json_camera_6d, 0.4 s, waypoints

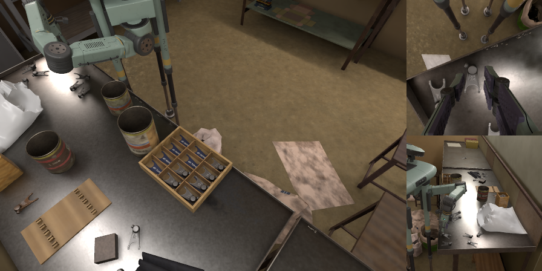R -722 -468 1257, 14 52 85, 45 73 -52, 33. Base. Camera 840, -1 -57 -82
{"arm": {"position": [-0.722, -0.468, 1.257], "rotation": [0.882, -0.453, 0.130, 0.450, 0.727, -0.519], "gripper": 0.033}, "base": [0.000, 0.000, 0.000]}

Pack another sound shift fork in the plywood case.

{"arm": {"position": [-0.724, -0.467, 1.263], "rotation": [0.891, -0.437, 0.123, 0.433, 0.738, -0.517], "gripper": 0.033}, "base": [0.000, 0.000, 0.000]}
